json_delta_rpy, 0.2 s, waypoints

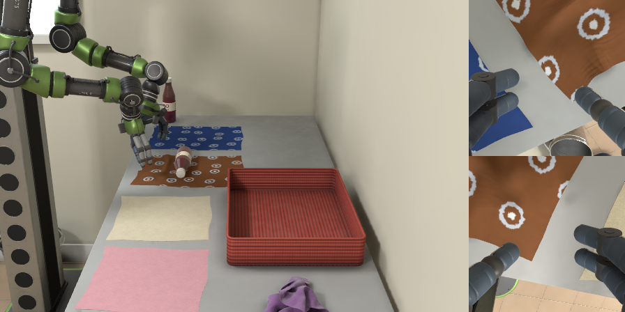R 313 -110 882, 22 -15 -96, 43 -87 23, 47, tips 0 -33 145, 12 32 147, -12 32 147. L 321 125 866, 15 7 -99, -64 -75 -15, 49, tips 0 34 146, 12 -32 147, -12 -32 147. Base. Camera 604 -1844 1587, 0 93 -37, 100 0 0

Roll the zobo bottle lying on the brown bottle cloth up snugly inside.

{"right": {"position": {"x": -0.8, "y": -0.8, "z": -5.5}, "rotation": {"roll": 4.2, "pitch": -1.2, "yaw": 10.7}, "thumb": {"thumb_x": 0.0, "thumb_y": 0.5, "thumb_z": 0.0}, "index": {"index_x": 0.0, "index_y": 0.3, "index_z": 0.0}}, "left": {"position": {"x": 0.1, "y": 0.6, "z": -3.4}, "rotation": {"roll": -6.4, "pitch": -2.0, "yaw": -8.1}, "grip": 0.38, "thumb": {"thumb_x": 0.0, "thumb_y": 0.0, "thumb_z": -0.4}, "index": {"index_x": 0.0, "index_y": -0.3, "index_z": 0.1}, "middle": {"middle_x": 0.0, "middle_y": 0.3, "middle_z": -0.3}}, "base": {"forward": 0.1, "left": 0.1, "turn_left": 0.0}}
